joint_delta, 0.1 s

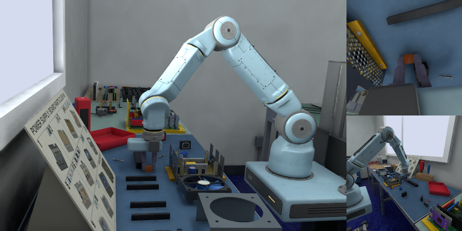R joints 9 39 20 105 -32 46 -79, 563 46 21, 0 0 -100, 100 0 0, 18. Torso joints 458. Base. Camera 693 1067 411, -18 -96 -21, -98 17 6

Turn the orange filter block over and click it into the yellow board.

R513459514515508529481482 B500500500
